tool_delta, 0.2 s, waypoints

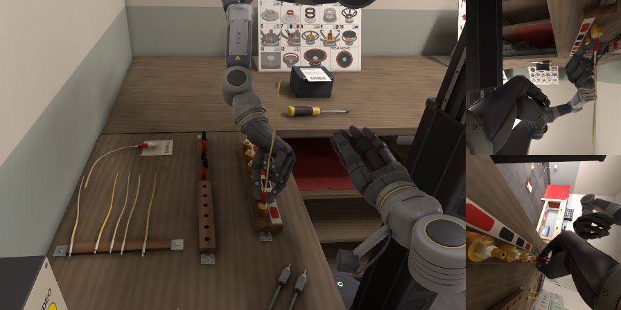R 75 430 509, -26 61 -74, 94 1 -33, 0, tips 14 36 124, 16 57 126, 7 44 67, -10 40 59, -21 40 53. L 187 297 497, -46 -46 76, -39 -66 -64, 0, tips 15 -41 123, 22 -51 126, 4 -50 125, -12 -51 122, -27 -53 109. Base. Camera 493, 2 56 83, 100 -3 0

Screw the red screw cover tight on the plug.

R501501500532499525500t502508498i501491497m500500497r500501498l500501498 L500500500t500498499i499503499m500500500r500500500l500500500 B500500500
